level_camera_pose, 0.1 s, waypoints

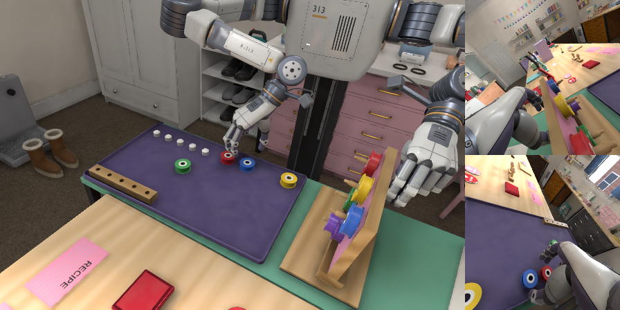R 66 466 644, 0 100 -1, -93 0 -37, 62, tips 15 8 125, 23 85 126, 6 86 125, -10 40 66, -21 39 59. L 317 373 401, -26 95 -18, 45 29 85, 46, tips 15 -16 124, 24 -77 126, 7 -77 125, -10 -40 66, -21 -39 59. Base. Camera 535, 3 60 80, 100 -6 0
R517616411500600499407500463062t500500500i500500500m500500500r500500500l500500500 L579593350474595482545529585046t500500500i500500500m500500500r500500500l500500500 B500500500

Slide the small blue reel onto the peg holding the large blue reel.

R517620411500600499407500463054t500504500i500496500m500495500r500500499 L579593350474595482544529585047t500501499l500500499
